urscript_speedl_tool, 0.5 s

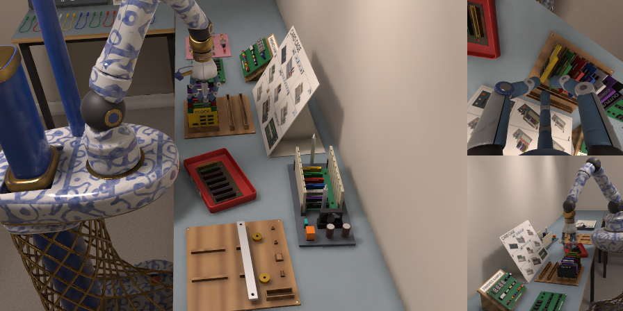R -121 866 1384, 0 100 0, -6 0 100, 20, tips 0 -18 146, 16 9 146, -15 9 146. Base. Camera 1003, -2 63 78, 100 3 0

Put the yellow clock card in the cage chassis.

speedl(in_tool([0.004, 0.004, 0.018, 0.00, 0.00, -0.04]), a=5)
rq_move(219)
set_thumb([0.000, 0.000, 0.000])
set_index([0.000, 0.000, 0.000])
set_middle([0.000, 0.000, 0.000])
set_base([0.000, 0.000, 0.000])
